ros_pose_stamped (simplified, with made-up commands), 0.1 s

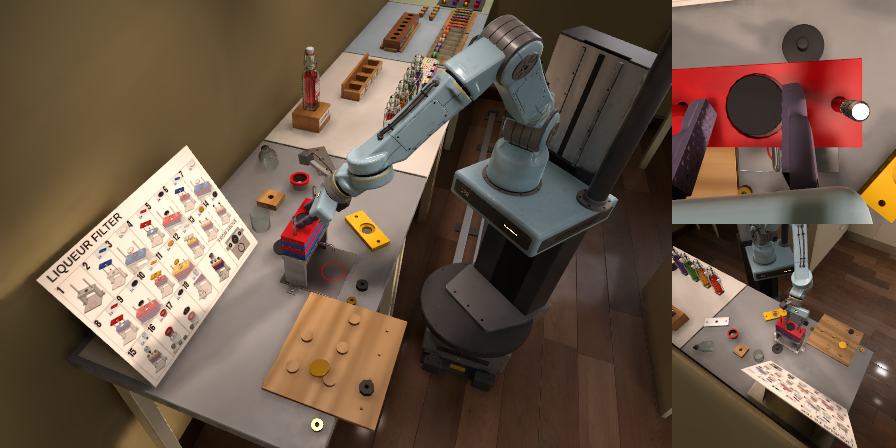R 696 -41 1022, 49 -48 -73, -69 -73 2, 48. Base. Camera 1024 636 1689, -37 -62 -69, -87 50 1
pose: {position: {x: 0.6962, y: -0.0414, z: 1.0224}, orientation: {x: 0.866, y: -0.341, z: 0.337, w: 0.142}}
gripper: {position: 0.0476}
base: {forward: 0.0000, left: 0.0000, turn_left: 0.000}

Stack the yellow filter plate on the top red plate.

pose: {position: {x: 0.6946, y: -0.0423, z: 1.0230}, orientation: {x: 0.866, y: -0.342, z: 0.337, w: 0.143}}
base: {forward: -0.0002, left: -0.0001, turn_left: 0.000}
